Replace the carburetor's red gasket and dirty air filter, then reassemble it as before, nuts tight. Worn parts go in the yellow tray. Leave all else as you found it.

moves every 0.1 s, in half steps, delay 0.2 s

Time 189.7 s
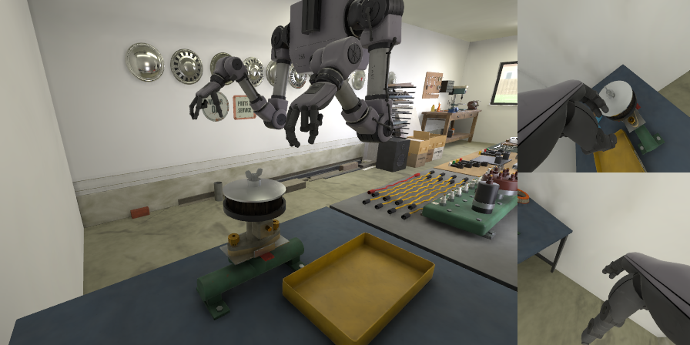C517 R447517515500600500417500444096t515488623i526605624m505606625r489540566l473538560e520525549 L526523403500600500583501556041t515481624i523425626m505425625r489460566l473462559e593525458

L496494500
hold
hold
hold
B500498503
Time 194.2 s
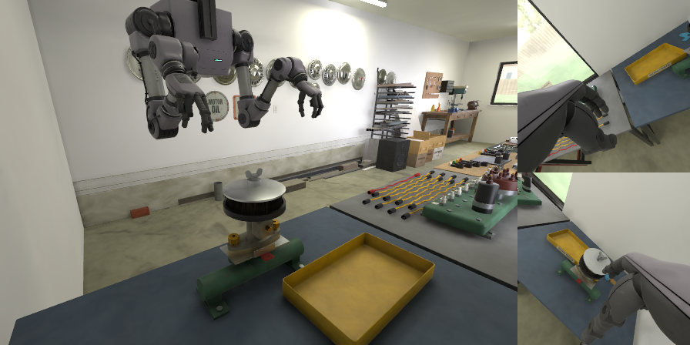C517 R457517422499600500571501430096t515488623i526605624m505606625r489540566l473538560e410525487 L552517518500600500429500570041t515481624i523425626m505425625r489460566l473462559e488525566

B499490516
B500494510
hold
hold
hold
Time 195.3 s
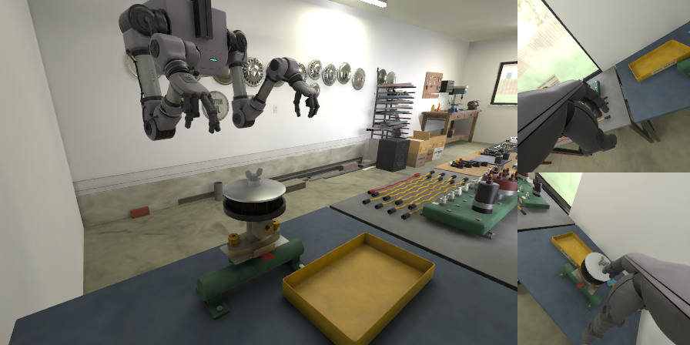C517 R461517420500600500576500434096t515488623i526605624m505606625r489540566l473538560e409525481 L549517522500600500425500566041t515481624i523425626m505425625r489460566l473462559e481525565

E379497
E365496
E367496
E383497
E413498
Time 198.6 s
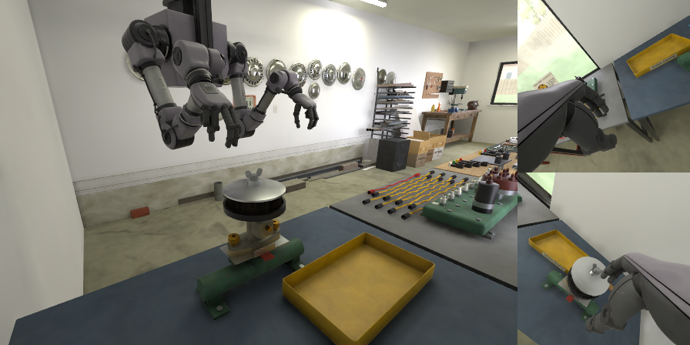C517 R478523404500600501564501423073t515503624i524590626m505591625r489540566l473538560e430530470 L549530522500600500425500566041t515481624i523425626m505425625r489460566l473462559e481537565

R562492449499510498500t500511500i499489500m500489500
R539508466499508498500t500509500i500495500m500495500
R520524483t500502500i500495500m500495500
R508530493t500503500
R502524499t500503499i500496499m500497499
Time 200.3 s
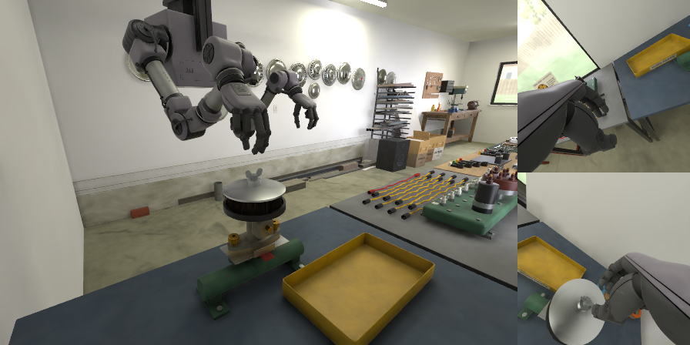C517 R497526388500600500556500417034t515522625i523571625m505571625r489540566l473538559e441521462 L549530522500600500425500566041t515481624i523425626m505425625r489460566l473462559e481537565

R502556496500508500500
R502544499500504500500
R500524500
hold
hold
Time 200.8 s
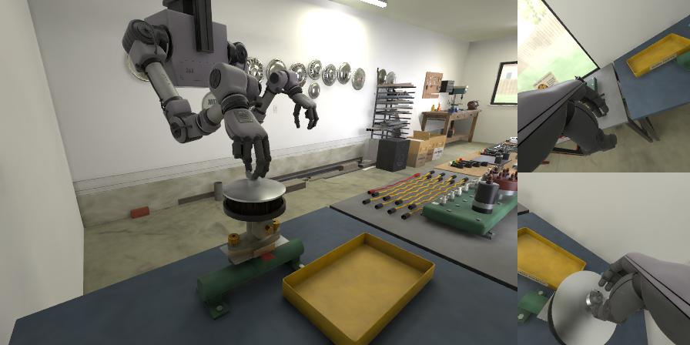C517 R497540387500600500549500413034t515522625i523571625m505571625r489540566l473538559e438524465 L549530522500600500425500566041t515481624i523425626m505425625r489460566l473462559e481537565

hold
Rt500504500i500497500m500497500
Rt500506500i500495500m500495500
Rm500495500
Rt500505500i500495500m500495500
Rt500505500i500495500m500495500
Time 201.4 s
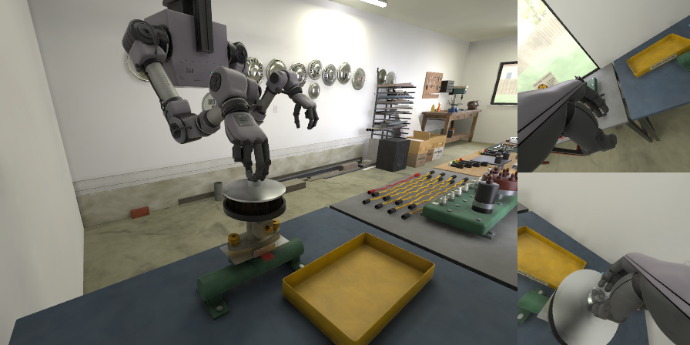C517 R497541387500600500549500413029t515525625i522569625m505569625r489540566l473538559e438525466 L549530522500600500425500566041t515481624i523425626m505425625r489460566l473462559e481537565

Ri500495500m500495500
Rt500505500i500495500m500495500
Rt500505500i500495500m500495500
Rt501500500i500495500m500495500
Ri500499500m500497500
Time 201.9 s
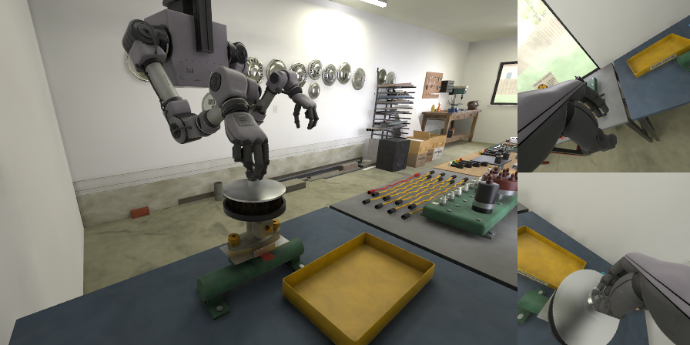C517 R497541387500600500549500413014t515532625i522561625m505561625r489540566l473538559e438525466 L549530522500600500425500566041t515481624i523425626m505425625r489460566l473462559e481537565

Rt502520493i499491497m500492496r500500499l500500499
Rt504538482i499483492m500485491r500500497l500500497
Rt505542477i498480490m500482489
Rt505542476i498478490m500481489r500500497l500500497
R502500499500492500500t506544473i498477489m500479487r500500497l500500498
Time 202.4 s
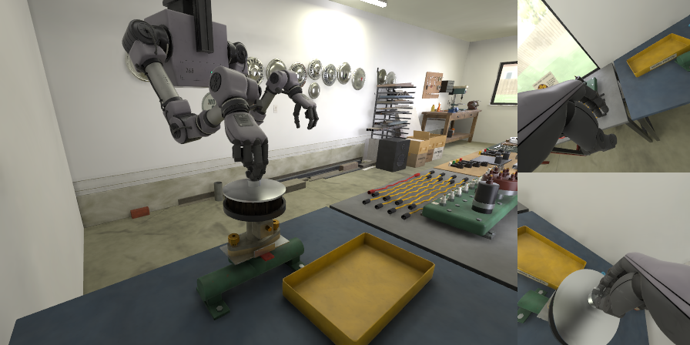C517 R497541388500600500549500413008t515536624i521558625m505557625r489540564l473538557e438525466 L549530522500600500425500566041t515481624i523425626m505425625r489460566l473462559e481537565

R502500499500476500500l500500498
R502500499500464500500r500500497l500500498
R502500499502460499500l500501498
R502498499502460499500t504544473i498476488r500501497l500501498
R502498499500458500500
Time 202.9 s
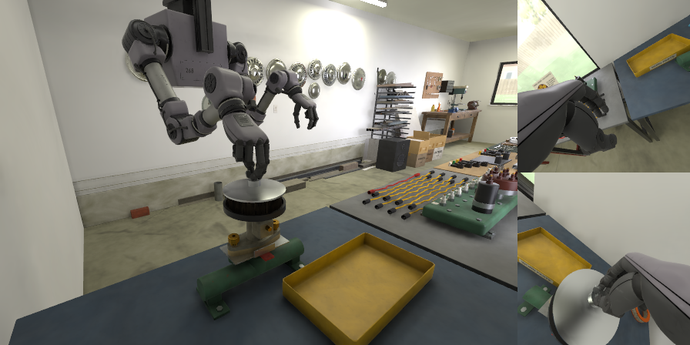C517 R497541388500600500563500422007t518536624i521558625m505557625r489540560l473538554e436525464 L549530522500600500425500566041t515481624i523425626m505425625r489460566l473462559e481537565

R502500499500458500500
R502498499502460499500t501543473r500501498l500501499
R503498500502458499500
R503498500502458499500t498542474r500501499l500501499
R503498500502460499500
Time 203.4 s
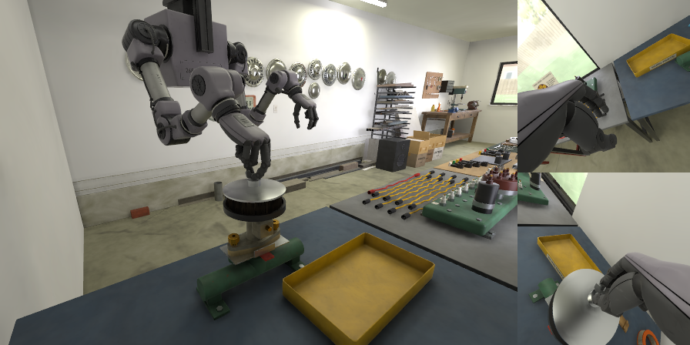C517 R497541387500600500586500450006t521537624i521559625m505556624r488542557l473539552e430525457 L549530522500600500425500566041t515481624i523425626m505425625r489460566l473462559e481537565

R504498502502460499500
R504498502500458500500
R504498502500458500500
R503498503502458499500t498542474i498474487m500482489l500501499
R503498503503458500500
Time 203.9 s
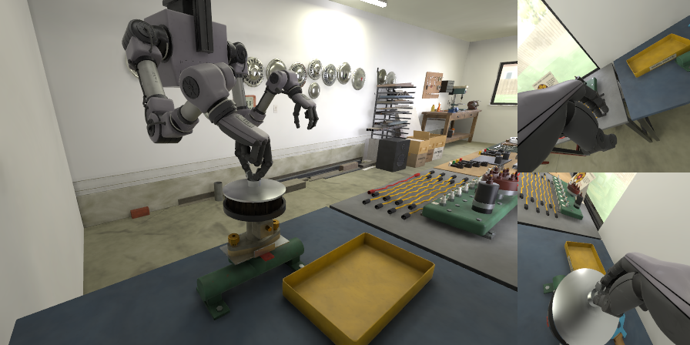C517 R497541387500600499599500483006t519537624i522560625m505555624r488542556l472540551e426522448 L549530522500600500425500566041t515481624i523425626m505425625r489460566l473462559e481537565

R504498502501468502500
R503500500500484500500i498475488m500479487
Rt513540476i498478489m500478486
Rt521534479i499483491m500480487
Rt522535480i499484492m500478487
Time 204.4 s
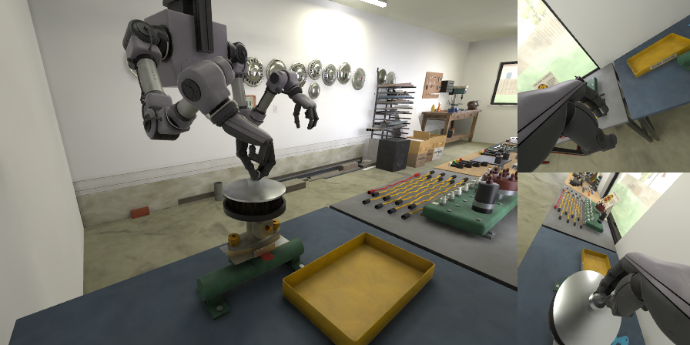C517 R498541388500600500600500509000t498546618i521551622m505556624r488542556l472541550e427519443 L549530522500600500425500566041t515481624i523425626m505425625r489460566l473462559e481537565

R499498498500500500500
hold
Rt523536478i499484491m500476486
hold
R499500498500500500500
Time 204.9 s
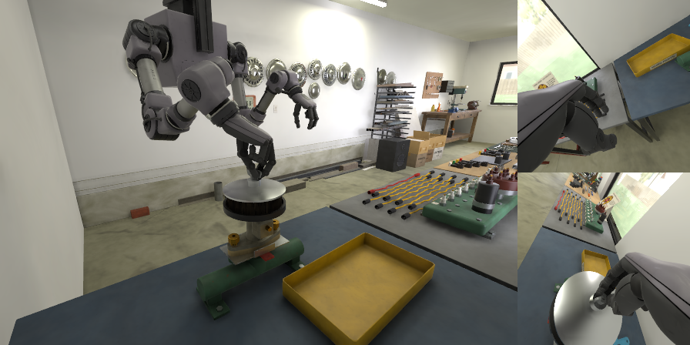C517 R498541389501600501600499509000t498547618i521549622m505556624r488542556l472541550e426519443 L549530522500600500425500566041t515481624i523425626m505425625r489460566l473462559e481537565

hold
R499500498
hold
R500500500500500500500
hold
hold
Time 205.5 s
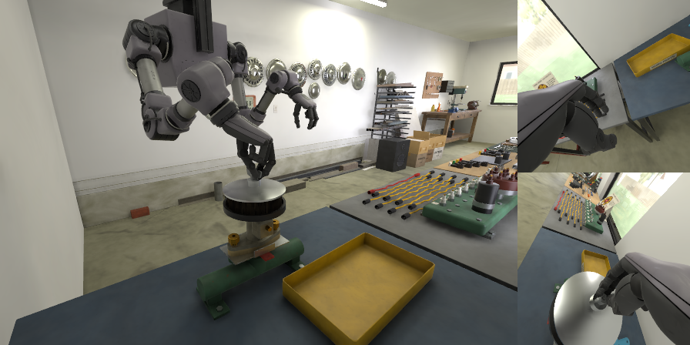C517 R498541389501600501600498509000t497547618i521548622m505556625r488542556l472541550e426519443 L549530522500600500425500566041t515481624i523425626m505425625r489460566l473462559e481537565

Rt524536478i499486493m500476485
Rt520531484i499489495m500480489
Rt509512496i500496498m500492496
Rt500499500i500500499m500500501
Ri500501500m500501500
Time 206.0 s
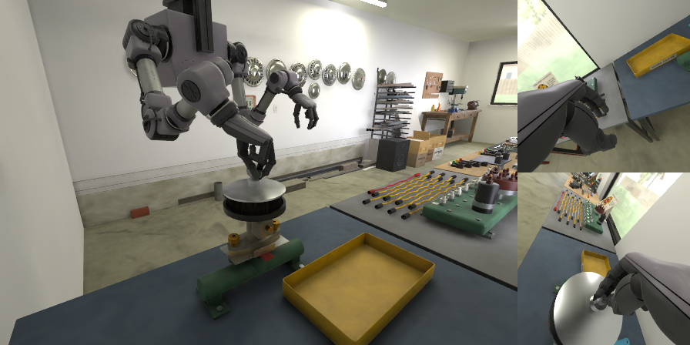C517 R498541389502600501600498509000t497546619i520547622m505556625r488542556l472541550e426519443 L549530522500600500425500566041t515481624i523425626m505425625r489460566l473462559e481537565

hold
Rt501500500i500501500m500501500
Rt502497501i500503500m500503500
Rt507490503i501509501m500507500r500499503l500499502
Rt511483504i502517501m500512499r500499505l500499504
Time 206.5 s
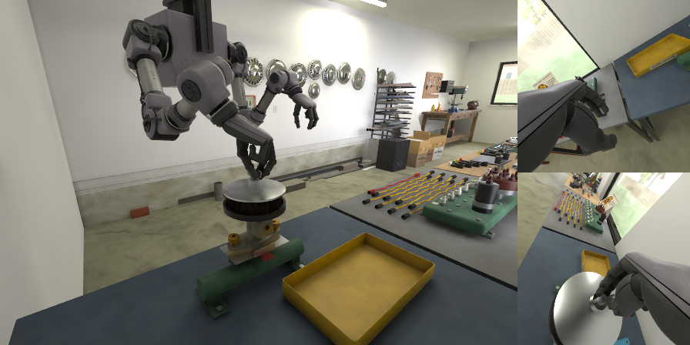C517 R498541389502600501600498509000t496544618i521550623m505558625r488542556l472541550e426519443 L549530522500600500425500566041t515481624i523425626m505425625r489460566l473462559e481537565

Rt517476505i502522501m500512500r500499505l500499504
Rt516476503i502516502m500511501r500499506l500499505
Rt514482501i501511501m500510501r500499505l500499504
Rt504494501m500506500l500499504
Rt499501501i500502500m500502500l500499503
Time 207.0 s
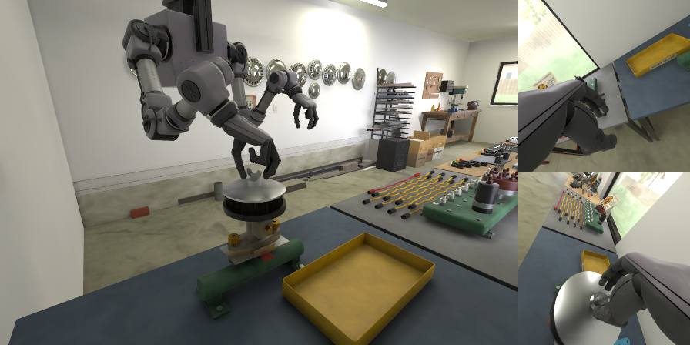C517 R498541389501600501600499509042t514518624i523574625m505574625r489541563l473539556e426519443 L549530522500600500425500566041t515481624i523425626m505425625r489460566l473462559e481537565

R502500499r500500501
R509494492500500503500
R520490483498500504500
R529492472498506501500
R533496468500512500500
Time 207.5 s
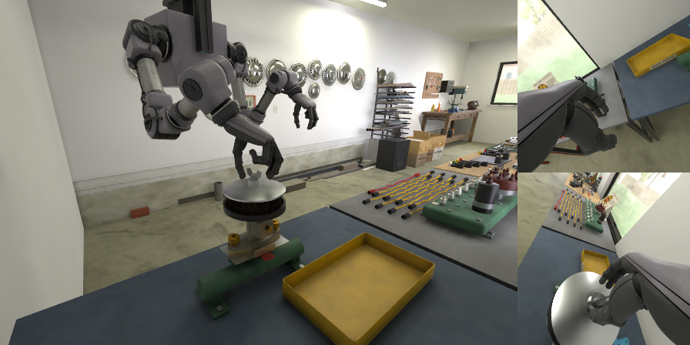C517 R499541388500600501600500509047t515516625i523577625m505578625r489540566l473538560e427518443 L549530522500600500425500566041t515481624i523425626m505425625r489460566l473462559e481537565

R538498480500516500500
R543498500497516500500
R535500525497516500500
R519500540500516500500
R496502541500516500500t502504499
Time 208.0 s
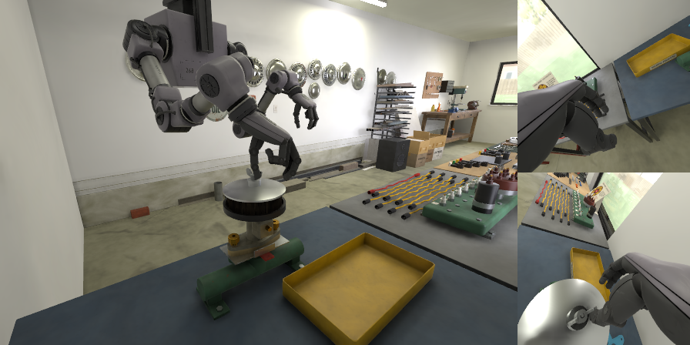C517 R508540384500600500600500497049t514513625i523577625m505578625r489540566l473538560e437513442 L549530522500600500425500566041t515481624i523425626m505425625r489460566l473462559e481537565

R476502537500516500500
R458502518500516500500t504502500
R452502497500516500500
R459502472500516500500t501497501
R475500456500516500500
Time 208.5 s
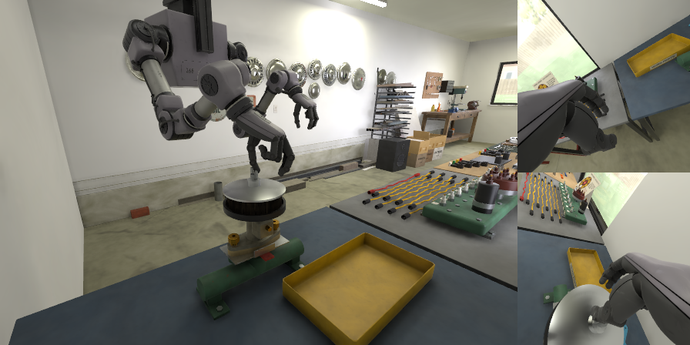C517 R504540391500600500599500483043t516520624i523577625m505578625r489540566l473538560e435520451 L549530522500600500425500566041t515481624i523425626m505425625r489460566l473462559e481537565

R499500450500516500500t499496500
R520498453500514500500t497496500
R539498471500514500500
R547498493500516500500t497501500
R538500520499516498500t498504500
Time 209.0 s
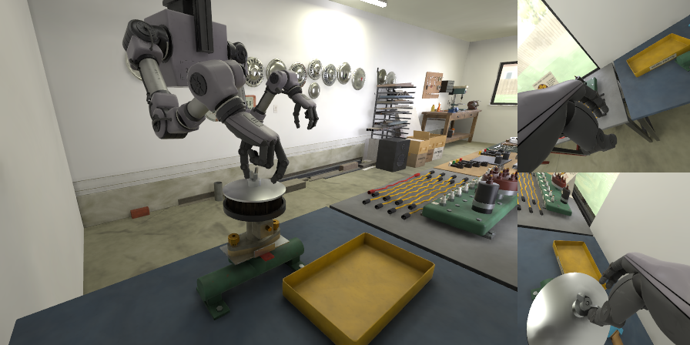C517 R503540380500600500595500469050t517513625i523577625m505578625r489540566l473538560e432518446 L549530522500600500425500566041t515481624i523425626m505425625r489460566l473462559e481537565

R524500537499516498500t499505500
R501500544500516500500t501506500
R482500543500516500500t504505500
R461504526500516500500
R451504505500516500500t504499500
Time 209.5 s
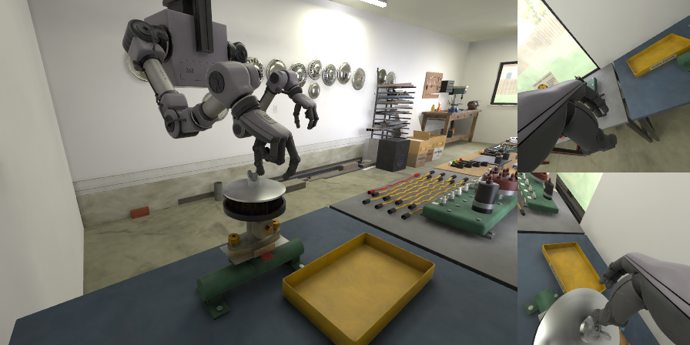C517 R508539386500600500589500455044t512518624i523577625m505578625r489540566l473538560e439519453 L549530522500600500425500566041t515481624i523425626m505425625r489460566l473462559e481537565

R456502477501516502500t502497500
R469500458501514502500t500496500
R493500453500508500500t499495500
R514498456t497497500
R536496471t496499500
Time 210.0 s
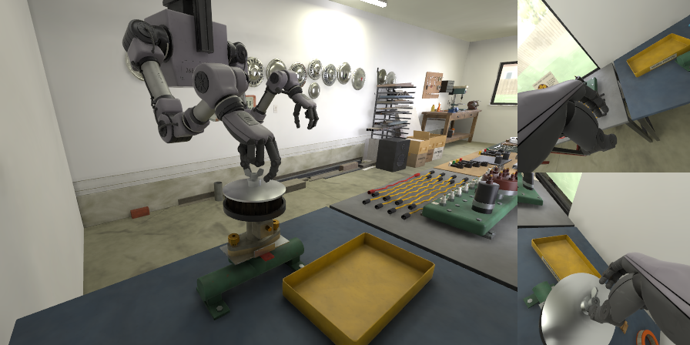C517 R499540383500600501582500443046t518517624i523577625m505578625r489540566l473538560e432523454 L549530522500600500425500566041t515481624i523425626m505425625r489460566l473462559e481537565

R545498490t496502500
R543500516t498504500
R532500536t500506500
R511500546t502506500
R488500547500502500500t504505500
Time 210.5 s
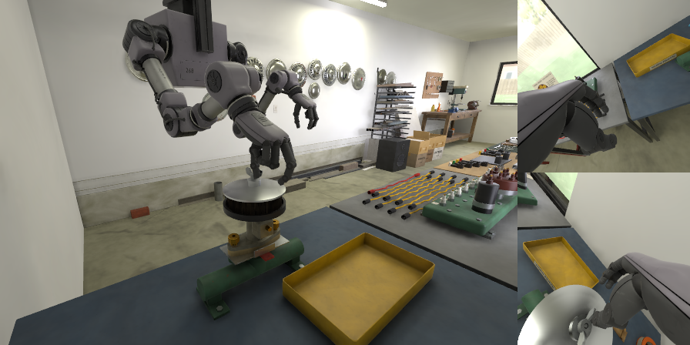C517 R507539380500600500582500443050t511513624i523577625m505578625r489540566l473538560e439518451 L549530521500600500425500566041t515481624i523425626m505425625r489460566l473462559e481537565

R466504535t505502500
R454504514t504499500
R457502487t502497500
R468498467t500496500
R489498457t499495500
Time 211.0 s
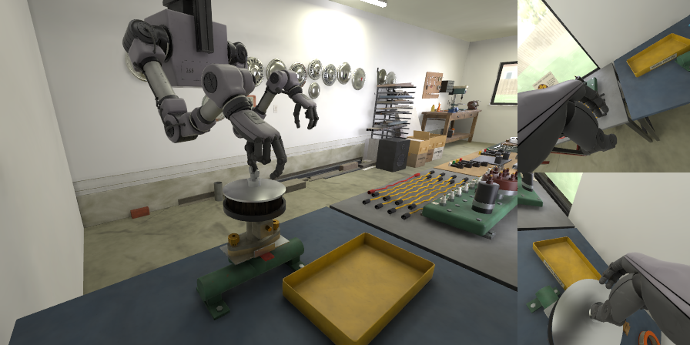C517 R502539388500600500582500443042t517521624i523577625m505578625r489540566l473538560e436523458 L549530522500600500425500566041t515481624i523425626m505425625r489460566l473462559e481537565

R507500454t497496500
R529498464t496498500
R544498483t496501500
R546498510t497504500
R538498531t499506500
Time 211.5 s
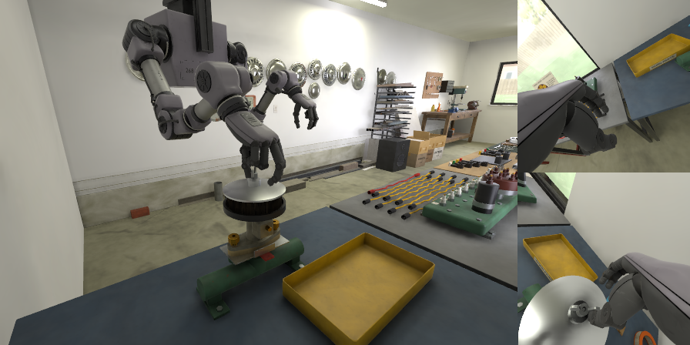C517 R502539378500600500582500443051t515511624i523577625m505578625r489540566l473538560e435520450 L549530522500600500425500566041t515481624i523425626m505425625r489460566l473462559e481537565

R517500544t502506500
R497500548t505505501
R473502539
R456504520t504499501
R454502495t502497500
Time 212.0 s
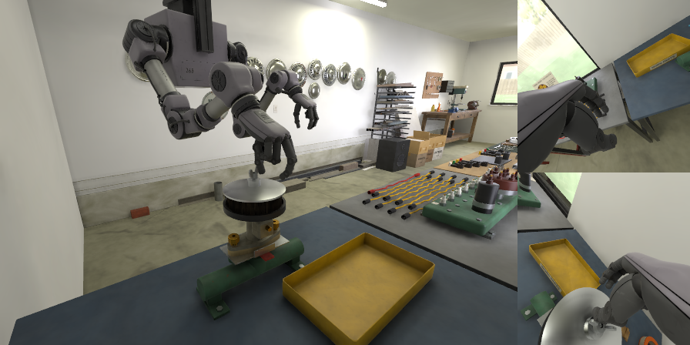C517 R507539386500600500582500443043t514520624i523577625m505578625r489540566l473538560e440520456 L549530522500600500425500566041t515481624i523425626m505425625r489460566l473462559e481537565

R462500472t501496500
R483500459t499496500
R502500453t497495500
R525498462
R541498477t497500500
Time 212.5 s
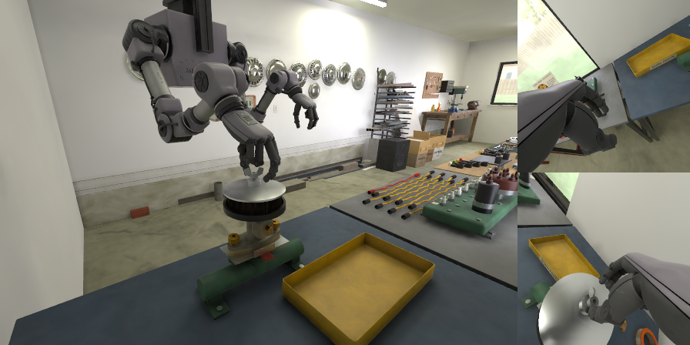C517 R499540382500600500582500443047t518516625i523577625m505578625r489540566l473538560e433523454 L549530522500600500425500566041t515481624i523425626m505425625r489460566l473462559e481537565

R544500504t499501500
R538500525
R520500541
R500498545
R476500537
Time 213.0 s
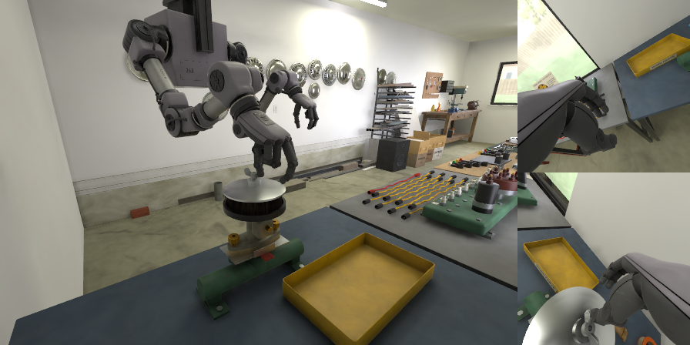C517 R508539381500600500582500443047t515516625i523577625m505578625r489540566l473538560e440518452 L549530522500600500425500566041t515481624i523425626m505425625r489460566l473462559e481537565

R462500523
R456502501
R460500479
R476498460
R493500456
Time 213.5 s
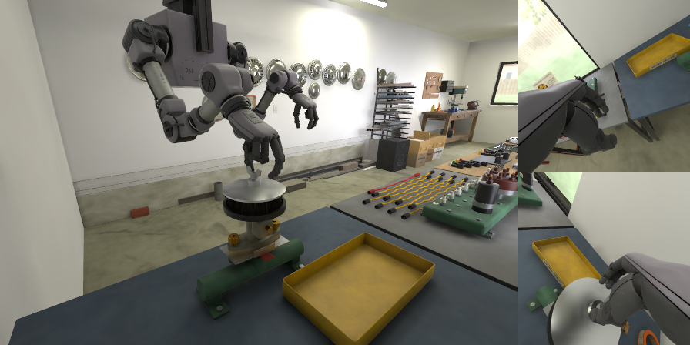C517 R501539387500600500582500443047t515516625i523577625m505578625r489540566l473538560e435523458 L549530522500600500425500566041t515481624i523425626m505425625r489460566l473462559e481537565

R499502480
R494504511
R489506533
R493506541
R498504528
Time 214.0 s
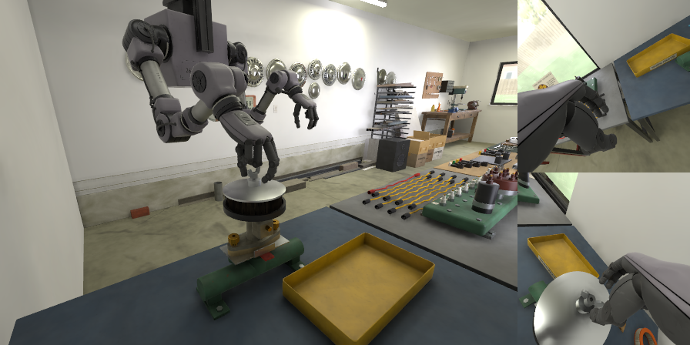C517 R498540383500600500582500443047t515516625i523577625m505578625r489540566l473538560e432522453 L549530522500600500425500566041t515481624i523425626m505425625r489460566l473462559e481537565

R499502511
hold
hold
hold
Rt500504500i500497500m500497500
Rt500507500i499494500m500493500
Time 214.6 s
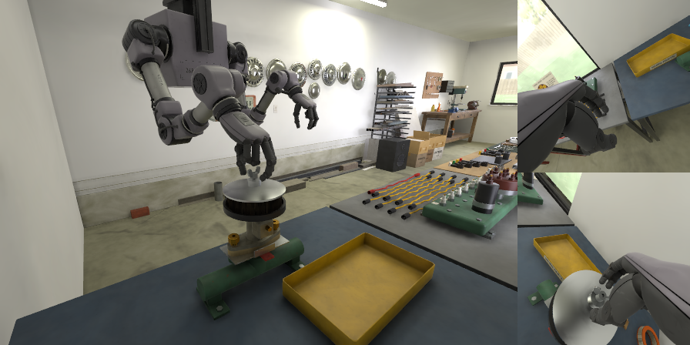C517 R497540388500600500582500443047t515516625i523577625m505578625r489540566l473538560e431525457 L549530522500600500425500566041t515481624i523425626m505425625r489460566l473462559e481537565

Rt500510500i499491500m500490500
Rt500511500i499490500m500489500
Rt500511500i499489500m500489500
Rt500506499i499494500m500498499
Rt500505499m500497499r500500499l500500499
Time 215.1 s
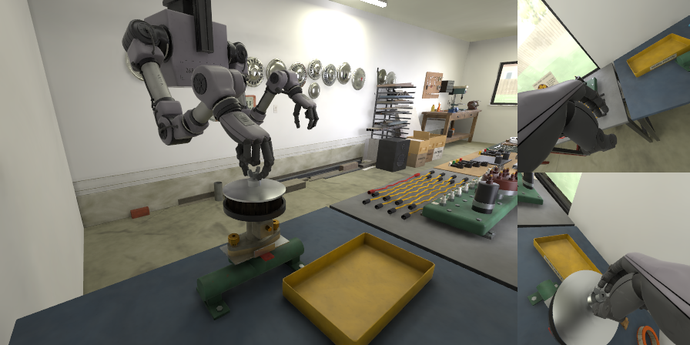C517 R497540388500600500582500443024t515527625i522566625m505566626r489540566l473538560e431525457 L549530522500600500425500566041t515481624i523425626m505425625r489460566l473462559e481537565

Rt500501500i500499500m500498500r500499500l500499500
Rt500503500i500496500m500496500r500499500
Rt500499500i500498500m500499500r500500501
Rt500504498i500499499r500501499l500501499
Rt501508498i500498499m500499499r500500497l500500498
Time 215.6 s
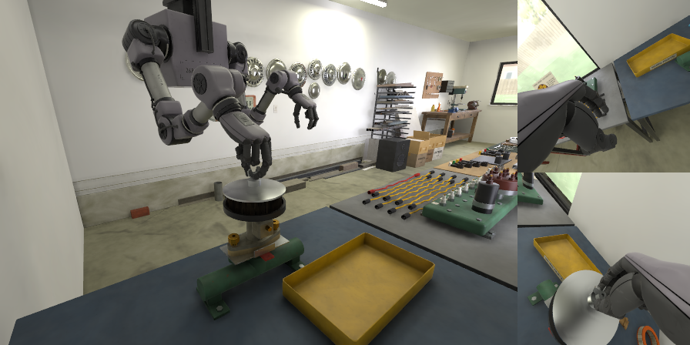C517 R497540388500600500582500443013t515532625i522560625m505560625r489539566l473537560e431525457 L549530522500600500425500566041t515481624i523425626m505425625r489460566l473462559e481537565

Rt501504499i500499499m500500499r500500497l500500497
Rm500499500r500500497
Rt500503499i500498500m500499500r500500497l500500497
Rt500504499
Rr500501498l500501498
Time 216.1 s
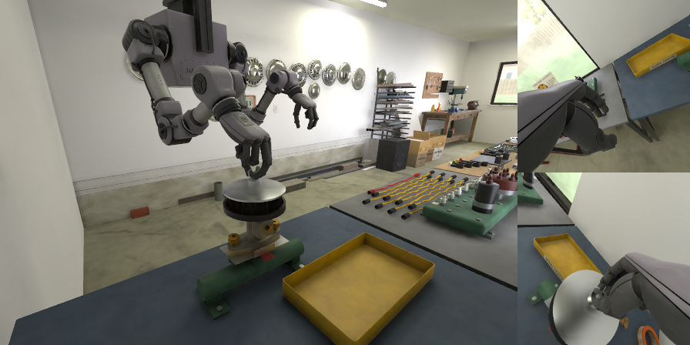C517 R497540388500600500582500443012t515533624i522560625m505560625r489540562l473537557e431525457 L549530522500600500425500566041t515481624i523425626m505425625r489460566l473462559e481537565

R500492500t500505499i500498499m500498499r500501498
R500476500l500501499
R490468495t501506499i500497499r500501498l500501499
R468474485500498500500t501507498m500497499
R439490473r500501498l500501498
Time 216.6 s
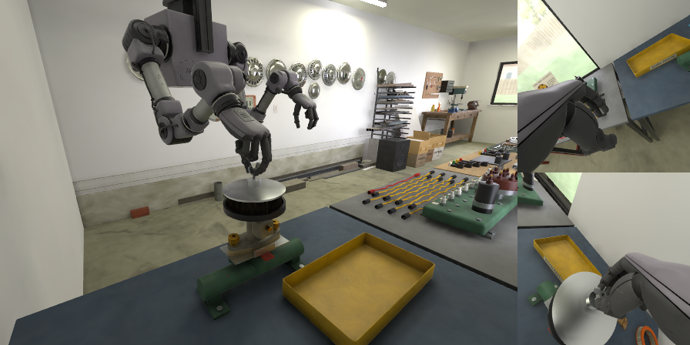C517 R497537388500600500582500443011t515534624i522560625m505560625r488541559l473538554e432524457 L549530522500600500425500566041t515481624i523425626m505425625r489460566l473462559e481537565

R416512465500498500500i500496499
R408532461500498500500
R405546461500496500500
R410556461
R417566463
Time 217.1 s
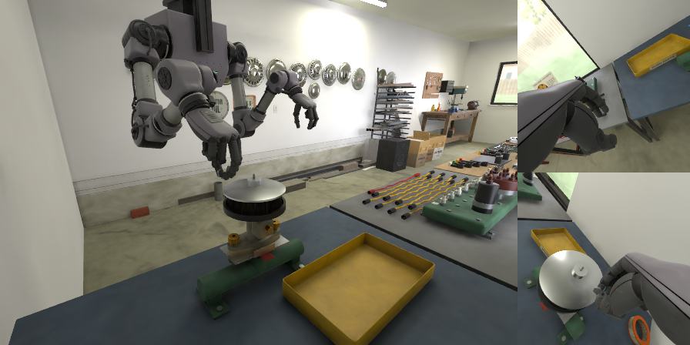C517 R479539380500600500583500444010t515535624i522559625m505560625r488542557l472539552e414526448 L549530522500600500425500566041t515481624i523425626m505425625r489460566l473462559e481537565

R423576466500498500500t501508498i500495499m500496499r500501499l500501499
R428580470500498500500t501509497i500495498m500495498
R435586472i500494498
R439592473500498500500
R445594476
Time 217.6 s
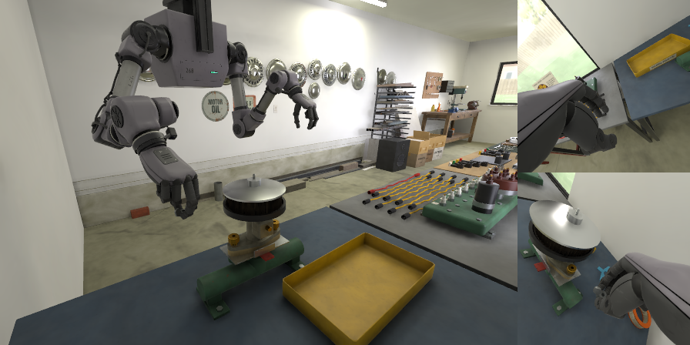C517 R458558370500600500584500446010t515535624i522559625m505560625r488543556l472540551e387524443 L549530522500600500425500566041t515481624i523425626m505425625r489460566l473462559e481537565

R452596478
R457604482500498500500
R464604483
R468602485
R475596487498498501500
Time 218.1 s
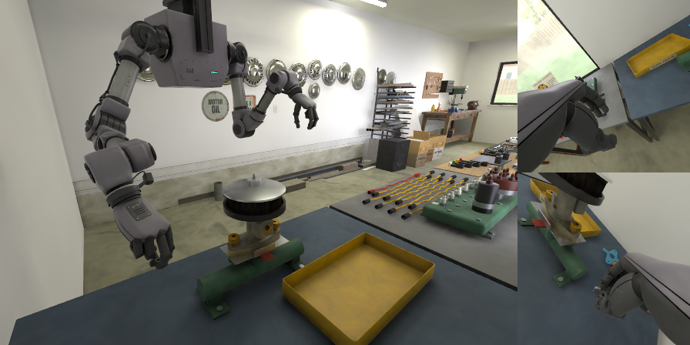C517 R444585364500600501585500448010t515535624i521559625m505560625r488543556l472540551e381523444 L549530522500600500425500566041t515481624i523425626m505425625r489460566l473462559e481537565

R483586493
R493566495
R496550498
R499540498
R500528500
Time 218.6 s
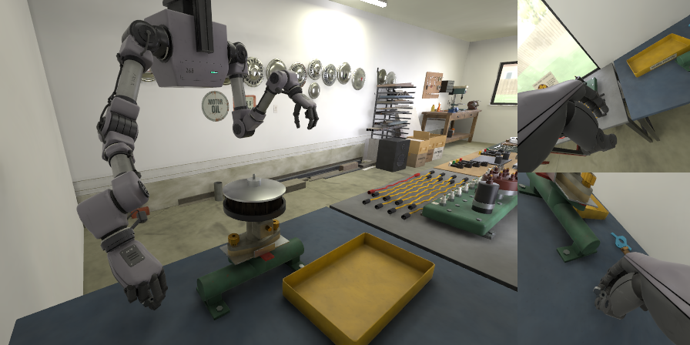C517 R440607362500600500586500449010t515535624i521559625m505560625r488543556l472540551e392523441 L549530522500600500425500566041t515481624i523425626m505425625r489460566l473462559e481537565

Rt501506499i500497499m500497499
hold
hold
Rt501504499i500498499m500498499
Rt500500499i500499500m500499500
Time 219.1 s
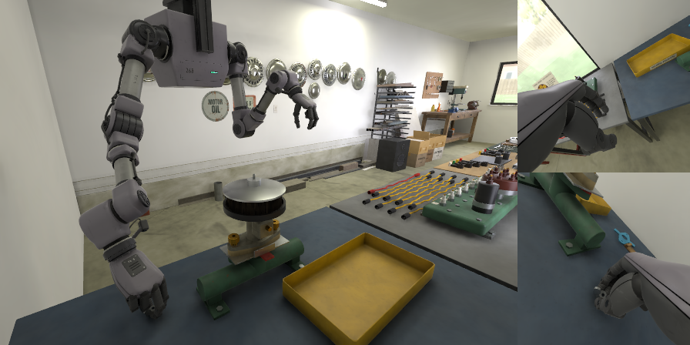C517 R440612362500600500586500448010t515535624i522559625m505560625r488543556l472540551e398522439 L549530522500600500425500566041t515481624i523425626m505425625r489460566l473462559e481537565

Rt500499500i500500499m500501500
Rt500499500i500501500
Rt500499500m500501500
Ri500501501m500501500
Rt500495500i500504500m500505500
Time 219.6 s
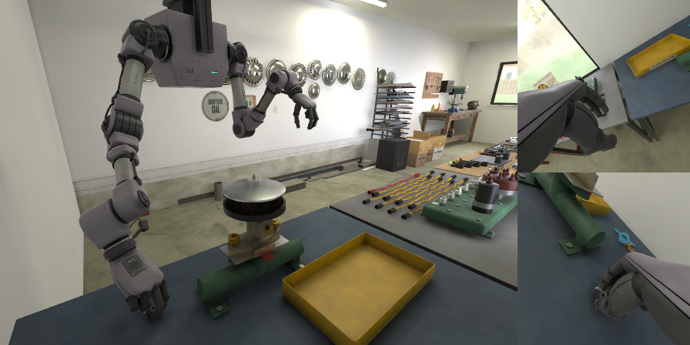C517 R440612362500600500586500448013t515533624i522560625m505561625r488543556l472540551e398522439 L549530522500600500425500566041t515481624i523425626m505425625r489460566l473462559e481537565

Rt500490500i501510500m500508500r500498504l500498504
Rt500488500i501516500m500511500r500499505l500499504
Rt500486500i502518499m500511500r500499505l500499504
Ri502517499m500510500r500499505l500499504
Ri501508500r500499504l500499504
